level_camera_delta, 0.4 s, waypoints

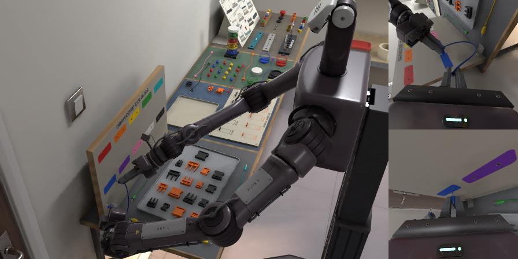R -251 1134 1132, -82 52 -25, 25 71 66, 10. L -269 1134 999, -20 30 93, -29 89 -35, 10. Base. Camera 1276, 0 63 78, 100 0 0

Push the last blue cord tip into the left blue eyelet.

R500500500500500500490 L501499500500500500490 B500500500
